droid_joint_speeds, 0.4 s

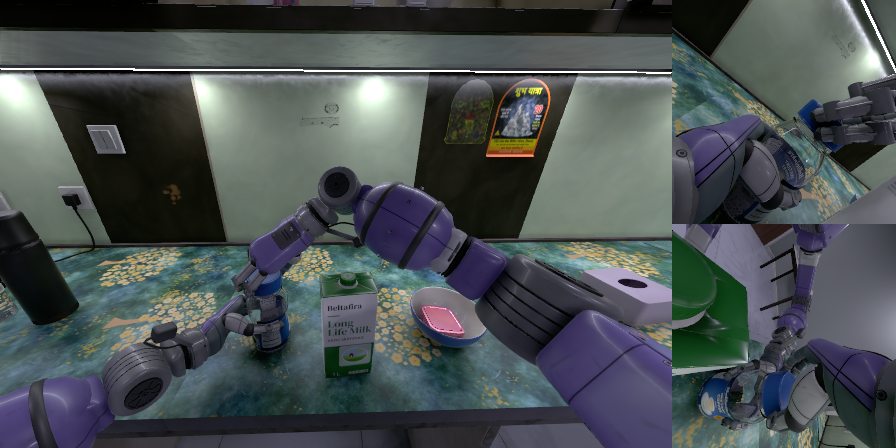R joints 115 12 -65 71 109 -73 -93, 563 122 963, 37 43 -82, -73 68 3, 57, tips 15 11 125, 24 83 125, 6 84 125, -10 43 56. L joints 64 59 -49 109 -121 5 -96, 568 111 875, 20 -96 -20, -98 -20 0, 55, tips 15 -13 123, 21 -84 124, 5 -81 125, -12 -88 121. Torso joints 315. Camera 208 -3 1231, 92 -2 -40, -3 -100 0

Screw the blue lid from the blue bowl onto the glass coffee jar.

[0.20, 0.19, -0.42, 0.94, -1.52, 0.58, 2.60, 0.54, -0.008, -0.073, 0.027, 0.002, 0.038, 0.008, 0.002, 0.037, 0.011, 0.000, 0.002, 0.000, 0.00, -0.01, 0.01, 0.00, 0.00, 0.01, 0.00, 0.58, 0.000, 0.000, 0.000, 0.000, 0.000, 0.000, 0.000, 0.000, 0.000, 0.000, 0.000, 0.000, -0.001]
